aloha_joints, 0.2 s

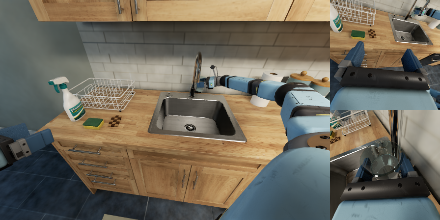R joints 61 75 -74 52 -6 51 -96, 659 -781 140, 85 46 -26, 48 -88 0, 65. L joints 75 52 -77 128 43 -28 -133, 534 86 265, 53 -80 -26, -82 -57 9, 94. Torso joints 333. Camera 136 -53 509, 64 -50 -58, -61 -79 0
[1.304, 0.903, -1.350, 2.228, 0.754, -0.487, -2.330, 1.00, 1.071, 1.301, -1.299, 0.902, -0.111, 0.888, -1.672, 0.69, 0.333]

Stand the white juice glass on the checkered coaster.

[1.305, 0.901, -1.351, 2.226, 0.754, -0.487, -2.331, 1.00, 1.075, 1.293, -1.298, 0.884, -0.115, 0.899, -1.673, 0.60, 0.333]
